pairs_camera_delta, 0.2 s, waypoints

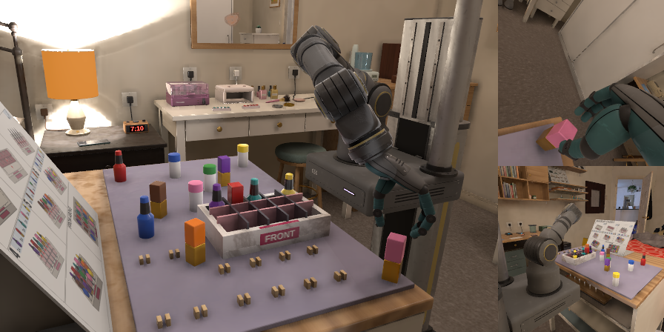R 229 89 611, -2 95 32, 87 18 -47, 39, tips 13 13 105, 18 65 105, 3 65 106. Base. Camera 377, 2 -95 -32

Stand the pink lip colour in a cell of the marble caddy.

position x=-2 y=+17 z=+4 rotation rx=+0.0 ry=+0.7 rz=+0.2 grip=-1 thumb thumb_x=+0 thumb_y=+0 thumb_z=+0 index index_x=+0 index_y=+0 index_z=+0 middle middle_x=+0 middle_y=+0 middle_z=+0 | base forward=+0 left=+0 turn_left=+0.0
